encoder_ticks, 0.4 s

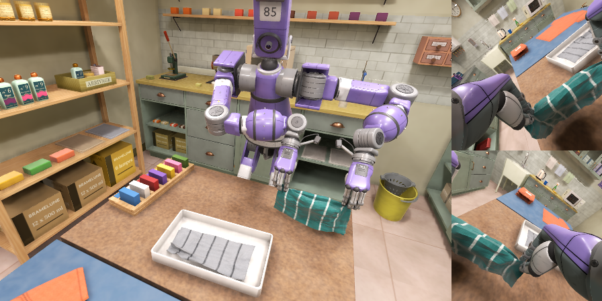R joints 90 -10 -89 95 28 -105 98, 413 185 948, 7 0 -100, 100 -5 7, 1, tips 15 35 125, 22 51 126, 4 53 126, -13 47 122. L joints 115 98 -112 123 54 -39 39, 417 384 949, 7 0 -100, -100 5 -7, 0, tips 14 -33 124, 21 -43 123, 4 -46 125, -13 -47 122. Torso joints 461. Base. Camera 1142 256 1449, -82 -33 -46, -40 92 4
3077,1937,1034,3128,2367,851,3165,1,15,35,125,22,51,126,4,53,126,-13,47,122,3362,3161,779,3452,2660,1602,2491,0,14,-33,124,21,-43,123,4,-46,125,-13,-47,122,461,0,0,2048

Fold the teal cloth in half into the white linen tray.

3112,1937,1035,3133,2395,848,3171,0,16,46,122,21,47,125,4,50,124,-13,47,122,3374,3163,801,3455,2690,1584,2472,1,15,-37,123,21,-44,123,4,-45,125,-13,-48,122,460,0,0,2048
